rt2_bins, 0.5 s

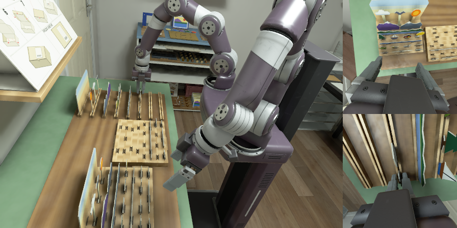R 405 -355 42, 0 0 -100, 100 2 0, 16. L 302 317 205, 44 -11 -89, -24 -97 0, 94. Base. Camera 399 721 675, -13 -80 -58, -99 7 13

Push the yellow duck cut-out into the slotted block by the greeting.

0 128 129 133 128 128 128 255 128 128 128 128 128 128 0 128 128 128
